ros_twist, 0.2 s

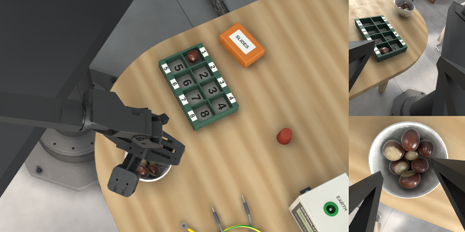R 425 -217 86, 0 11 -99, 100 9 1, 52. L 321 194 206, 18 -89 -41, -97 -22 5, 66. Camera 625 -545 1199, -16 35 -92, 88 47 3

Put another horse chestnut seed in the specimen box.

right_twist: {linear: {x: 0.000, y: -0.002, z: -0.002}, angular: {x: 0.00, y: 0.00, z: 0.00}}
right_gripper: {position: 0.046}
left_twist: {linear: {x: 0.000, y: 0.000, z: 0.000}, angular: {x: 0.00, y: 0.00, z: 0.00}}
left_gripper: {position: 0.066}
